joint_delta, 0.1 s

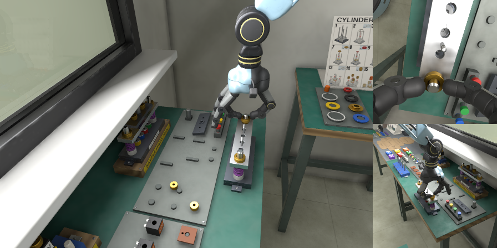R joints 28 49 25 98 -30 40 -5, 736 -124 104, -2 0 -100, 95 31 -1, 21, tips 0 -25 159, 30 94 176, 0 20 161, -30 95 176. Torso joints 568. Camera 611 511 561, 37 -71 -60, -90 -42 -7

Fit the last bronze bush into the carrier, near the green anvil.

R497509495498498493503485t500518490i500500500m500474484r500501500
